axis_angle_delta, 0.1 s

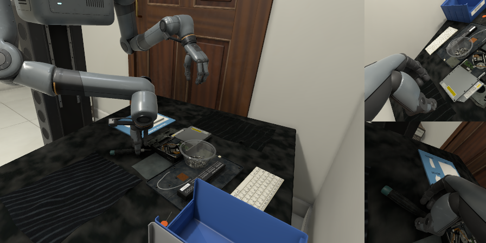R 385 -7 523, 0 0 -100, -77 64 0, 30, tips 17 23 123, 26 70 125, 6 70 125, -15 70 121. L 417 278 729, -1 0 -100, -98 17 1, 40, tips 17 -18 124, 26 -75 125, 6 -75 125, -13 -40 67. Base. Camera 883 -469 960, -50 74 -44, 81 59 7

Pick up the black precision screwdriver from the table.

right position: 0.0 0.0 -0.1; rotation: 0.28 -0.87 -0.40 0.1; gripper: 3.0; thumb: 0.0 -0.1 0.0; index: 0.0 0.0 0.0; middle: 0.0 0.0 0.0; ring: 0.0 0.0 0.0
left gripper: 4.0; thumb: 0.0 0.0 0.0; index: 0.0 0.0 0.0; middle: 0.0 0.0 0.0; ring: 0.0 0.0 0.0
base: 0.0 0.0 0.0
